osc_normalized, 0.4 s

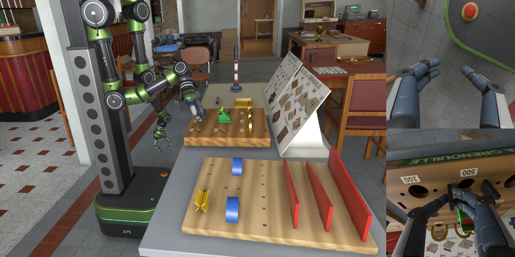R 488 -214 821, 35 5 -94, -1 100 6, 3, tips 0 -10 145, 12 10 146, -12 10 146. L 126 280 381, 22 -11 -97, -93 -34 -17, 40, tips 0 29 146, 12 -28 147, -12 -28 147. Base. Camera 676 -1359 1284, -18 90 -40, 98 16 -7

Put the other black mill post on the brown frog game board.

[0.004, -0.004, -0.006, 0.000, 0.000, 0.000, 0.92, 0.000, -0.074, 0.026, 0.000, 0.076, 0.026, 0.000, 0.071, 0.024, 0.000, 0.000, 0.000, 0.000, 0.000, 0.000, 0.36, 0.000, 0.000, 0.000, 0.000, 0.000, 0.000, 0.000, 0.000, 0.000, 0.000, 0.000, 0.000]
